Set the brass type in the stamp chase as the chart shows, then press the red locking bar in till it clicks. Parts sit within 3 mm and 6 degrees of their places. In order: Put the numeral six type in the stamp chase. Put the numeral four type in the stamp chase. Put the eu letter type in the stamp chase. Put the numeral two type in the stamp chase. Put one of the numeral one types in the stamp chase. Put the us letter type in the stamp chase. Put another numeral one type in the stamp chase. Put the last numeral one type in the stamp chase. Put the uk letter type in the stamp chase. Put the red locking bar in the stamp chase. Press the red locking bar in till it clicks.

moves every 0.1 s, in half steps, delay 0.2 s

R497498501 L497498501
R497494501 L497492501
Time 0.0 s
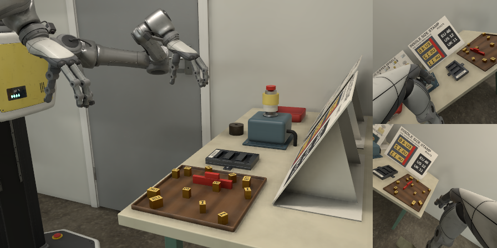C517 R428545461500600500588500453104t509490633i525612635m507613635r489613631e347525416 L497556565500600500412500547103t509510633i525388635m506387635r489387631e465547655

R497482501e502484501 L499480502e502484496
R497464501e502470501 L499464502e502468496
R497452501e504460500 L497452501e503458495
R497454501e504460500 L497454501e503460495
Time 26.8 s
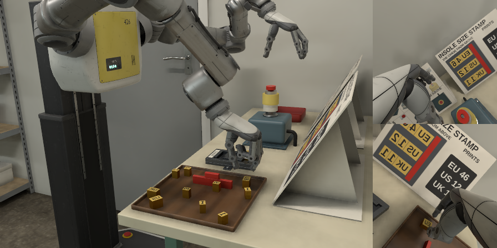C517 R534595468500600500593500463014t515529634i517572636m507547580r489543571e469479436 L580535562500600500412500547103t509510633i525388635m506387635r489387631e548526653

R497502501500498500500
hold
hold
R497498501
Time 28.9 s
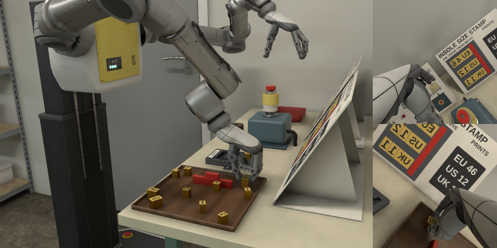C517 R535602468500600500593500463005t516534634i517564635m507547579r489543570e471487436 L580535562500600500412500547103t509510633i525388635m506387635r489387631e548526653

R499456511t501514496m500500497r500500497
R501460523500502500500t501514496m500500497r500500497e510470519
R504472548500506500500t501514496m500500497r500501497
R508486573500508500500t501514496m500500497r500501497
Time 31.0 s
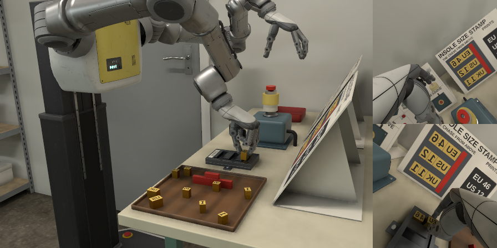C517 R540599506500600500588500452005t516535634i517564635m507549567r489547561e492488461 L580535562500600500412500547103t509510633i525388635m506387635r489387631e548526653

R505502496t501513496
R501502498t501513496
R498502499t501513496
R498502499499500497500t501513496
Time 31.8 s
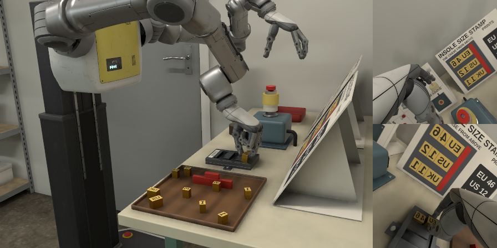C517 R541601506496600502587505451006t516535634i517564635m507549567r489547561e492489461 L580535563500600500412500547103t509510633i525388635m506387635r489387631e548526653

R497502505498500495500
R496498503
hold
hold
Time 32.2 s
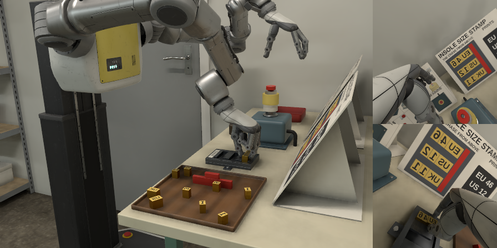C517 R541602507500600500587500451005t516535634i517564635m507549567r489547561e493491463 L580535562500600500412500547103t509510633i525388635m506387635r489387631e548526653

R497500501t501507498i501493498
Rt500499500i500499500
Ri500501500
R498498499
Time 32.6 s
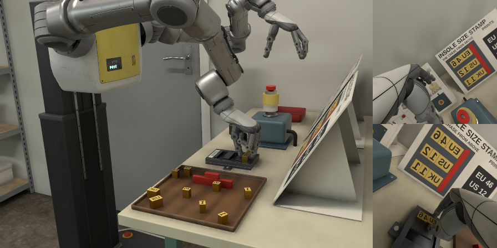C517 R541602507500600500587500451006t516535634i517564636m507549567r489547561e493491463 L580535562500600500412500547103t509510633i525388635m506387635r489387631e548526653

R498490499t500500499i500501500
R498482499t500499500i500501500
R496472498t500497500i500503500
R493466496t500498500m500500502r500499503
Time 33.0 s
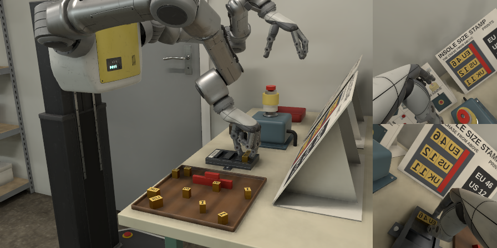C517 R541601508500600500587500451009t516533634i517566636m507549567r489547561e493491463 L580535563500600500412500547103t509510633i525388635m506387635r489387631e548526653

R477466492t499496500i499505500m500497505r500499505
R457470483t500498500m500499505r500499506
R427480471500502500500m499499508r500499506
R398490461r500499505
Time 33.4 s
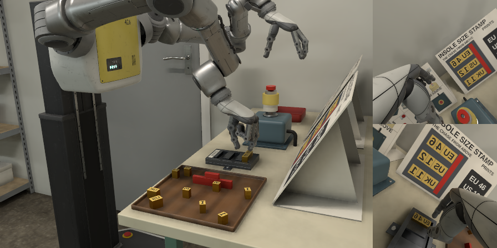C517 R538594506500600500587500451013t515529634i517570636m507547571r489545565e491485461 L580535563500600500412500547103t509510633i525388635m506387635r489387631e548526653

R383496455m499501504r500499504
R378500452m500500502r500499502
R375504450499502502500m500500502e461500451
R378506452m500500502
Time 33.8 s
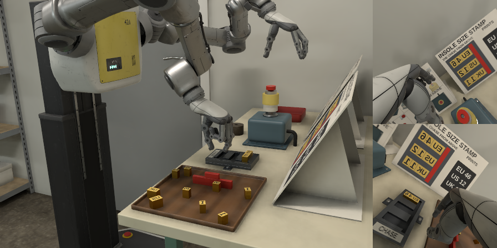C517 R516592498501600500587499450015t515529634i516572636m507547577r489544571e484481452 L580535562500600500412500547103t509510633i525388635m506387635r489387631e548526653

R394508460m500500502
R413510466
R444512478
R471512491499502502500
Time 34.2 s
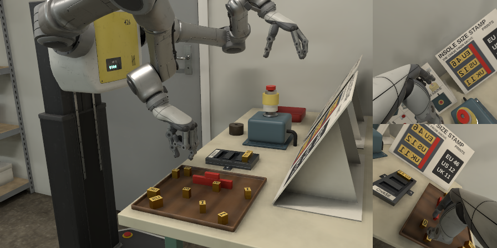C517 R492593488501600500586499450015t515529634i516572636m507547580r489544571e475483441 L580535562500600500412500547103t509510633i525388635m506387635r489387631e548526653

R488508498
R496504500
R498502499
hold
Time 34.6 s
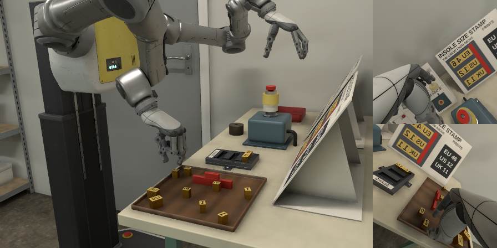C517 R486596486500600500586500449014t515529634i516572636m507547580r489544571e472487437 L580535562500600500412500547103t509510633i525388635m506387635r489387631e548526653

hold
R501506503t500501500
R504514505
R505522503
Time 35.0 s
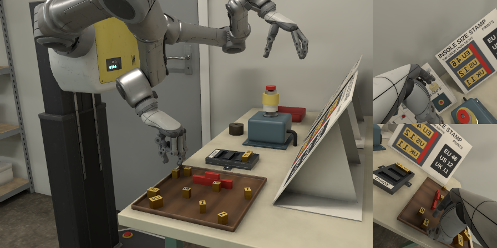C517 R486596486500600500586500449014t515529634i516572636m507547580r489544571e472487437 L580535562500600500412500547103t509510633i525388635m506387635r489387631e548526653

R504528502
R499524502
R497516501i500497500
R498510499t500504501i500493500
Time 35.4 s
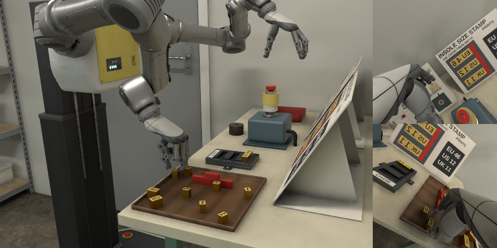C517 R488601487500600500586500449014t515530634i516572636m507547580r489544571e474492438 L580535562500600500412500547103t509510633i525388635m506387635r489387631e548526653

R498504499
Rt501504500i501493499
Rt501506500i501493500
Rt500502499i500498499
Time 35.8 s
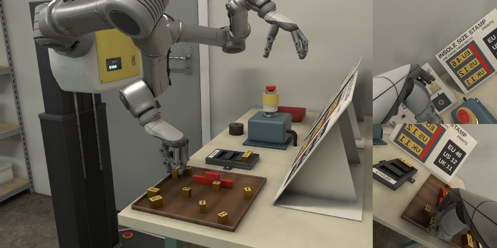C517 R488603487500600500586500449008t516533635i517566636m507547580r489544571e475495438 L580535562500600500412500547103t509510633i525388635m506387635r489387631e548526653

Rt501507498i501493498m500500499r500500499
R497490501t501512496i502488495m500500497r500500497
R497478501t502516495i503485494m500500496r500500497
R498466499t501515496r500500497
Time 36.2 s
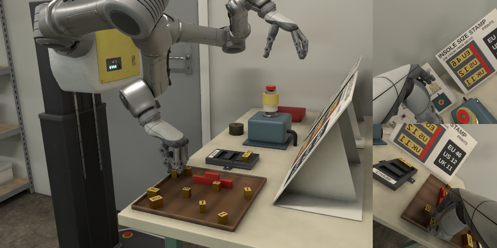C517 R488603487500600500586500449005t516534634i517564636m507547580r489544571e475495438 L580535562500600500412500547103t509510633i525388635m506387635r489387631e548526653

R498458499t501515495i502486495m500500497r500500497e492454502
R501456503500508500500t501515495m500500497r500500497e498456508
R508462507500520500500t502515495m500500497r500501497
R520476513500540500500t501515496m500500497r500501497
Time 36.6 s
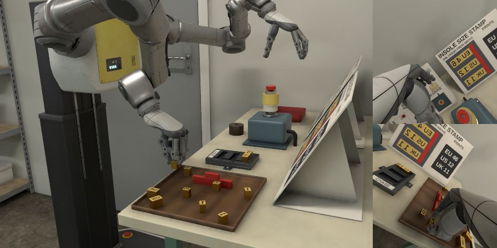C517 R488596487500600500585500448004t516535634i517564635m507547575r489544566e473488438 L580535562500600500412500547103t509510633i525388635m506387635r489387631e548526653

R531488522500560500500t501515496m500500497r500501497
R539496528500574500500t501515496m500500497r500501497
R542498532500582500500t501515495m500500497e548546546
R544500533500586500500t501515495m500501497r500501498e542544544
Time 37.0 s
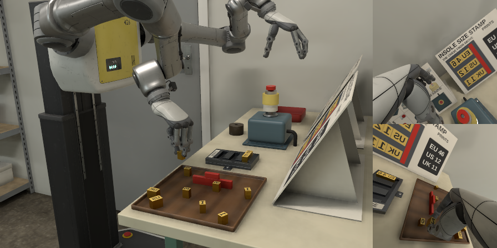C517 R493591490500600500562500421005t516535634i517564635m507547571r489545562e478487443 L580535562500600500412500547103t509510633i525388635m506387635r489387631e548526653

R544500533500586500500t501515495r500501499
R543500530500586500500t501514496e531528540
R543500530500586500500t501514496e528518540
R545500531501586498500t501514496e525518541
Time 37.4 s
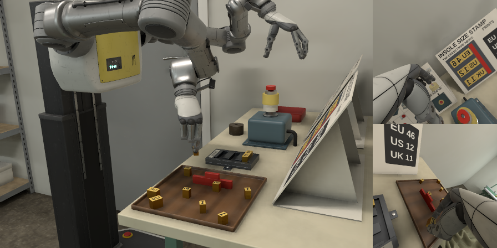C517 R504591498500600500500500400005t516535634i517564635m507548568r489546560e487498453 L580535563500600500412500547103t509510633i525388635m506387635r489387631e548526653

R545500531501586498500t501515495e521516537
R544498528501588498500t501515495e515524527
R544498528501586498500t501515495e507538515
R543500530503586499500t501514496e505544512
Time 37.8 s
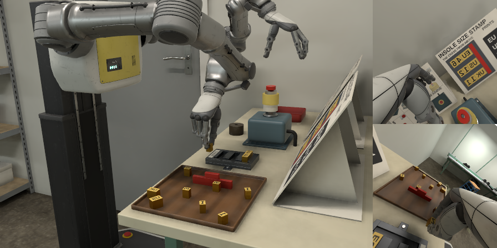C517 R514591505500600499438499422005t516535634i517564635m507548568r489546560e493501462 L580535563500600500412500547103t509510633i525388635m506387635r489387631e548526653

R543500530501586498500t501514496
R544500528501586498500t501514496
R542500527502586496500t501515496
R540504527502582496500t501515496
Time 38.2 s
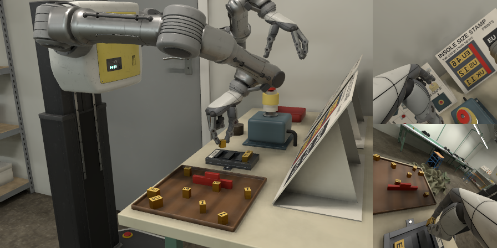C517 R524591512499600499403499477005t516535634i517564635m507548568r489546560e495510466 L580535562500600500412500547103t509510633i525388635m506387635r489387631e548526653

R537510525502574496500t501515495
R526518519501556498500t501515495
R517522511501538498500t501515495
R506524506500520496500t501514496
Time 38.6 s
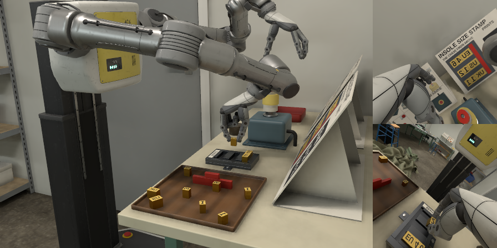C517 R533592518499600500407499536005t516535634i517564635m507548568r489546560e494517466 L580535562500600500412500547103t509510633i525388635m506387635r489387631e548526653

R500522500t501514496
R496516498t501514496
R496510498t501515495
R496506498t501515495
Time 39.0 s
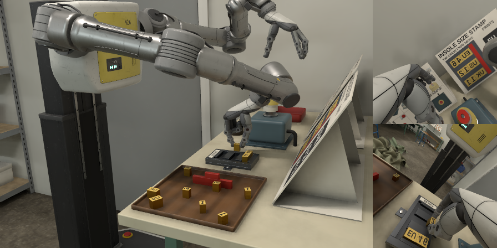C517 R535597519500600500412500548005t516535634i517564635m507548568r489546560e494522466 L580535563500600500412500547103t509510633i525388635m506387635r489387631e548526653

Rt501515495
Rt501514496
Rt501514496
Rt501514496
R495498502496498491500t501515496
R492500502493496485500t501515496
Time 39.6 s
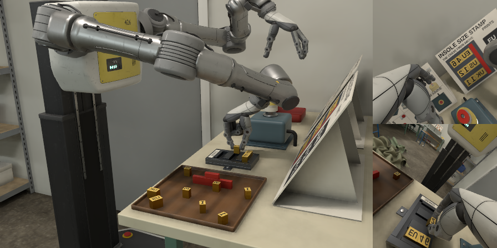C517 R535599519500600500412500548005t516535634i517564635m507548568r489546560e493523466 L580535562500600500412500547103t509510633i525388635m506387635r489387631e548526653

R492502502495496488500t501515495
R495504502t501515495
R496502500501500503500t501515495
R496502500502500505500t501514496
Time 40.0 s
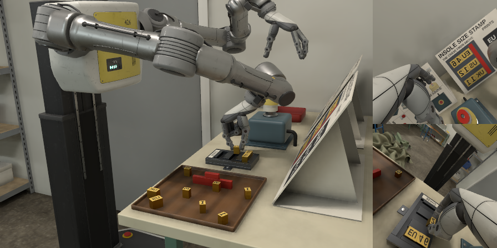C517 R535599519508600496411509546005t516535634i517564635m507548568r489546560e493521464 L580535563500600500412500547103t509510633i525388635m506387635r489387631e548526653

R497502501503500506500t501514496
R501504503505500507500t501514496
R503506504505500507500t501515495
R504506505503500506500t501515495
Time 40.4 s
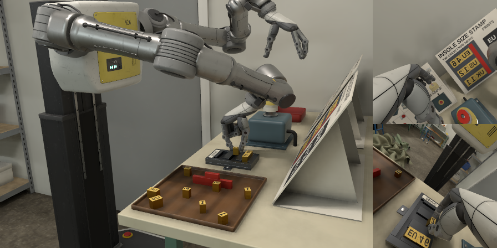C517 R534600520505600497411506546005t516535634i517564635m507548568r489546560e493522465 L580535562500600500412500547103t509510633i525388635m506387635r489387631e548526653

Rt501515495
R499498502t501514496
Rt501514496
Rt501514496
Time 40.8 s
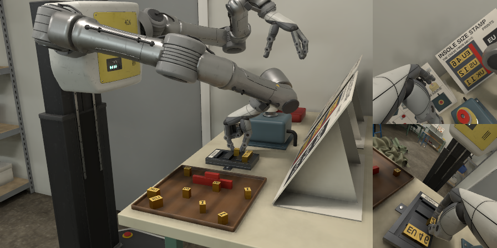C517 R535602521500600500411500546005t516535634i517564635m507548568r489546560e494525468 L580535563500600500412500547103t509510633i525388635m506387635r489387631e548526653

Rt501511497i502489497
R498500499t500504499i500496499
Rt500499500i500500499
Ri500500499
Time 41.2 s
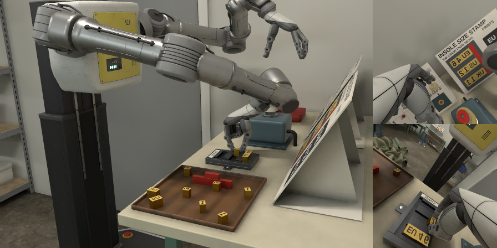C517 R535602521500600500411500546005t516535634i517564635m507548568r489546560e494525468 L580535562500600500412500547103t509510633i525388635m506387635r489387631e548526653

Rt500499500i500501500
R496490500t500499500
R496482500t500497500i500503500
R496472498
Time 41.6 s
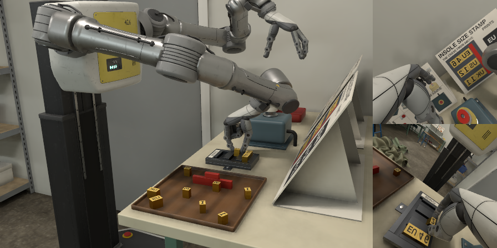C517 R536602521500600500411500546008t516533634i517566635m507548568r489546560e494525468 L580535563500600500412500547103t509510633i525388635m506387635r489387631e548526653

R496466495500496500500t500499500m500500502r500498504
R491466479500486500500t499498500i499504500m500499508r500497507
R482470458500472500500m500500506r500497507
R469480428500450500500m500500503r500499506
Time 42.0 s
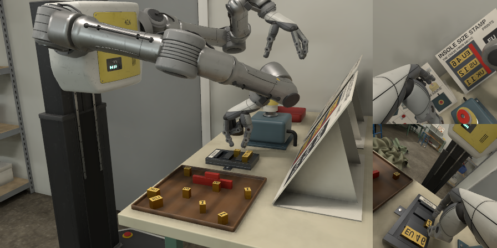C517 R535597520501600500411500545012t515531634i517569635m507548569r489546561e494522467 L580535562500600500412500547103t509510633i525388635m506387635r489387631e548526653

R458490402499430502500m500500502r500500504
R453496386499420502500
R451498377499414502500m500500502
R449498376497412501500m500500502r500500501
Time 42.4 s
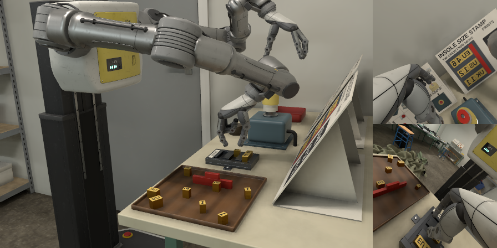C517 R528592502501600501400501502015t515529634i516572635m507547575r489543570e490512457 L580535562500600500412500547103t509510633i525388635m506387635r489387631e548526653

R449496376497412501500m499500502e460440444
R449498376496412503500m499500502
R448498374496412503500m500500502
R448502374497412501500m500500502
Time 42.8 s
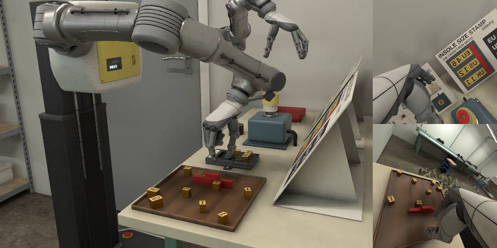C517 R518592476501600501420502440015t515529634i516573635m507547577r489543571e480500443 L580535562500600500412500547103t509510633i525388635m506387635r489387631e547525653

R451502377497414501500m500500502
R455506395497426501500
R464508416497440501500
R477508446498462499500
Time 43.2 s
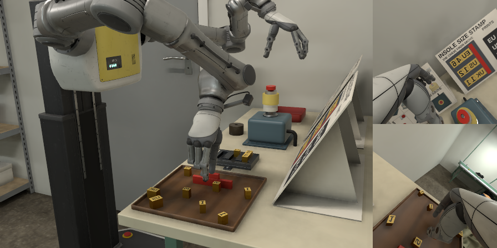C517 R509593452500600501466501406015t515529634i516573635m507547579r489543571e466491431 L580535562500600500412500547103t509510633i525388635m506387635r489387631e547526653

R487508474500482500500
R493508492
R498504499498498499500
R500502500
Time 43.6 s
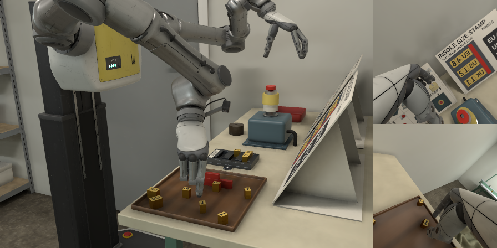C517 R503595439500600500496500400015t515529634i516573635m507547580r489543571e455487425 L580535562500600500412500547103t509510633i525388635m506387635r489387631e547526653

R498500499500500500500
hold
R497498501
hold
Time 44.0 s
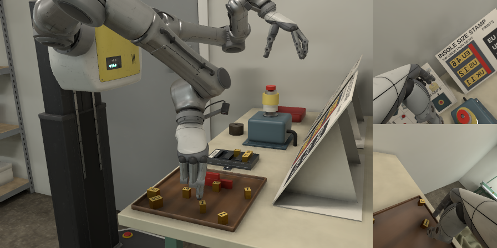C517 R503596439500600500497500400015t515529634i516573635m507547580r489543571e455488424 L580535562500600500412500547103t509510633i525388635m506387635r489387631e548526653

hold
R499498502
hold
hold
hold
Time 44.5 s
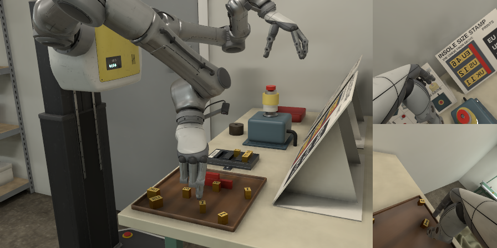C517 R503596439500600500497500400015t515529634i516573635m507547580r489543571e455488424 L580535562500600500412500547103t509510633i525388635m506387635r489387631e547526653

R503506499t500501500i500499500
R504514497
R504522497
R502526496
R501524498
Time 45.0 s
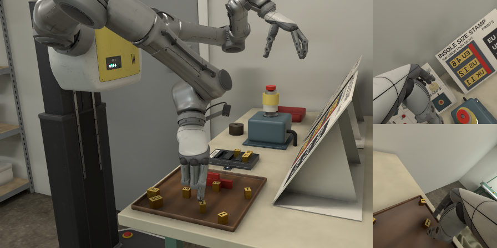C517 R504598439500600500497500400014t515530634i516572635m507547580r489543571e456490425 L580535562500600500412500547103t509510633i525388635m506387635r489387631e547526653

R500518500t500502500i500498500
R497510501t501505500i500495500
Ri500495500
R497500501t501504500i501495500
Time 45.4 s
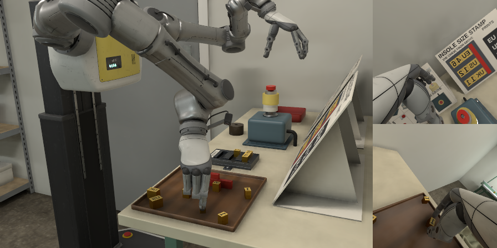C517 R505603438500600500497500400013t515530634i516572635m507547580r489543571e457493425 L580535562500600500412500547103t509510633i525388635m506387635r489387631e547526653

Rt501504500i501494500
Rt501504500i500499500
Rt500502499i500496499
R497490501t500507498i501490497m500500498r500501498
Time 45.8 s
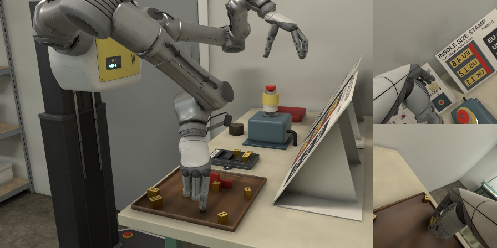C517 R505603438500600500497500400006t516535634i517567636m507547580r489543571e458494425 L580535562500600500412500547103t509510633i525388635m506387635r489387631e547526653

R497478501t501512496i502485495m500500496r500500497
R498466499t501514495i502486495r500500497
R499456502500498500500t501516495i502486495m500500497r500500497
R504454514500494500500t501515495m500500497r500500497
